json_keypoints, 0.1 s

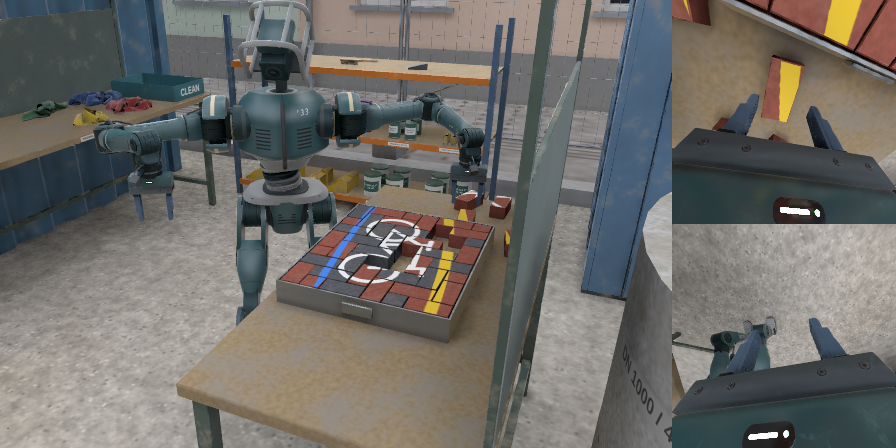R 407 -360 170, 0 0 -100, 0 -100 0, 68. L 219 578 99, 1 0 -100, -39 -92 0, 68. Base. Camera 1922 -5 811, -91 9 -41, 10 100 0
{"right": {"points": [407.8, -360.0, 290.4, 407.4, -316.3, 170.3, 407.1, -404.1, 170.5]}, "left": {"points": [218.4, 578.3, 219.0, 202.1, 537.4, 99.1, 236.0, 618.4, 99.0]}, "base": [0.0, 0.0, 0.000]}

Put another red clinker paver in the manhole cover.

{"right": {"points": [407.9, -360.1, 290.4, 407.5, -316.4, 170.4, 407.2, -404.2, 170.5]}, "left": {"points": [216.3, 583.7, 211.0, 199.8, 543.4, 90.9, 233.8, 624.3, 91.2]}, "base": [0.2, -0.1, 0.000]}
